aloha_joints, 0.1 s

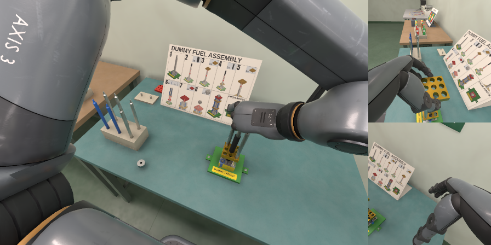R joints 7 126 22 112 132 -60 29, 503 -258 430, -5 26 -97, 99 17 0, 96, tips 17 -13 122, 29 106 123, 6 107 125, -18 107 121. L joints 135 28 -105 100 -77 98 14, 449 -11 271, 62 1 -79, 10 -99 7, 34, tips 16 -12 123, 27 -80 125, 6 -45 64, -14 -42 57. Torso joints 569. Base. Head 22 47. Camera 124 30 563, 63 26 -74, 38 -93 0
[2.358, 0.497, -1.830, 1.749, -1.341, 1.716, 0.238, 0.35, 0.016, -0.012, 0.123, 0.027, -0.080, 0.125, 0.006, -0.045, 0.064, -0.014, -0.042, 0.057, 0.128, 2.194, 0.380, 1.949, 2.298, -1.053, 0.501, 1.00, 0.017, -0.013, 0.122, 0.029, 0.106, 0.123, 0.006, 0.107, 0.125, -0.018, 0.107, 0.121, 0.569, 0.000, 0.000, 0.000, 0.387, 0.828]

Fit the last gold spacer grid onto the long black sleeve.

[2.346, 0.486, -1.837, 1.749, -1.349, 1.705, 0.256, 0.19, 0.019, -0.028, 0.122, 0.026, -0.063, 0.123, 0.006, -0.045, 0.064, -0.013, -0.042, 0.057, 0.131, 2.192, 0.379, 1.950, 2.297, -1.055, 0.502, 1.00, 0.017, -0.013, 0.122, 0.029, 0.106, 0.124, 0.006, 0.107, 0.125, -0.018, 0.107, 0.121, 0.569, 0.000, 0.000, 0.000, 0.385, 0.828]
